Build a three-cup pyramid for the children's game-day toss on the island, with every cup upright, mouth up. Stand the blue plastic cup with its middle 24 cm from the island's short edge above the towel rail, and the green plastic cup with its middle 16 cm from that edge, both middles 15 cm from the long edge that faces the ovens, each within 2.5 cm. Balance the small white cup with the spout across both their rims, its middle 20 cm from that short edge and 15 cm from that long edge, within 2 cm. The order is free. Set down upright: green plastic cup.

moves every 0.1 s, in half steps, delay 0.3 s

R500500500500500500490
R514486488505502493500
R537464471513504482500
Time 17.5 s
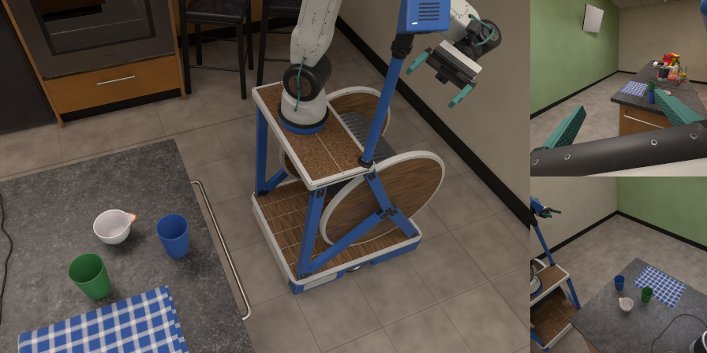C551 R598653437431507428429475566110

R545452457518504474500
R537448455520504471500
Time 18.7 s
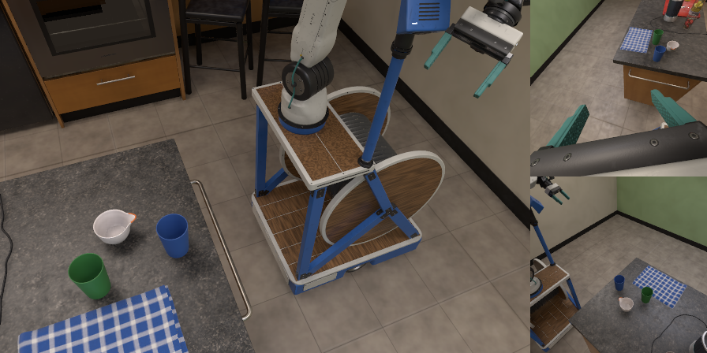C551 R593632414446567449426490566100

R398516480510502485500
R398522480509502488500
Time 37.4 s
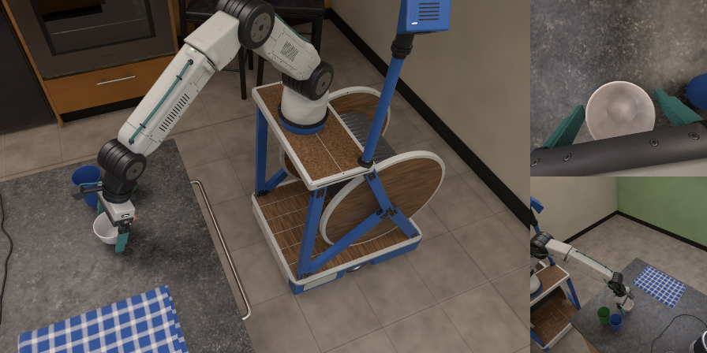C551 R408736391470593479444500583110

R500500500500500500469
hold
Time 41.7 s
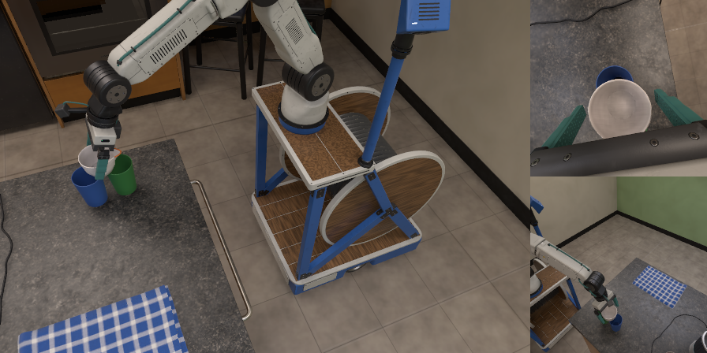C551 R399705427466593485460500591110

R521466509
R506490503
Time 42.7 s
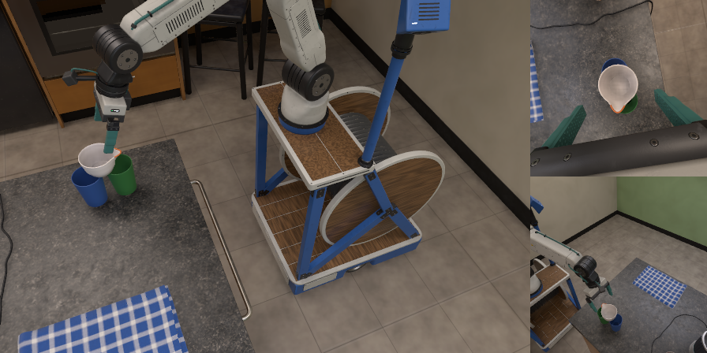C551 R408688431466593485460500591110

hold
hold
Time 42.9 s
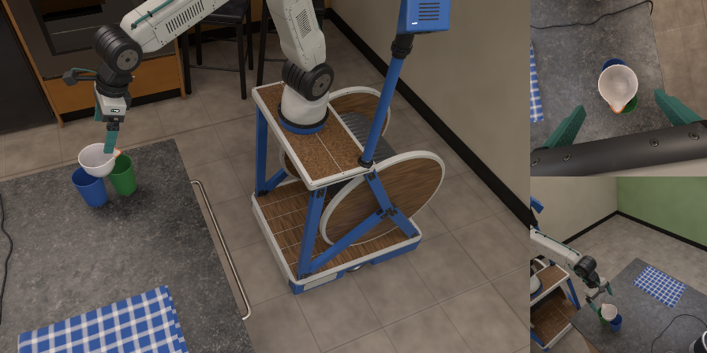C551 R408688431466593485460500591110

hold
hold
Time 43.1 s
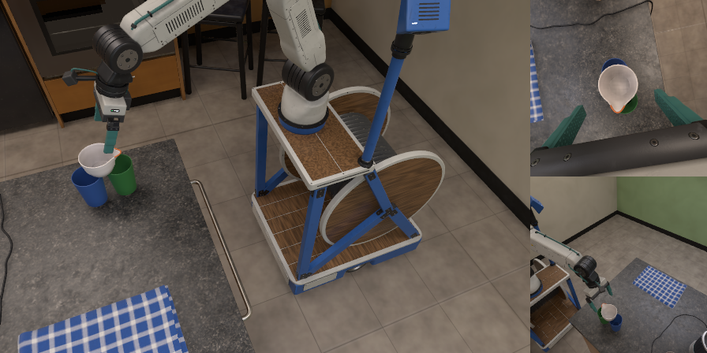C551 R408688431466593485460500591110

done
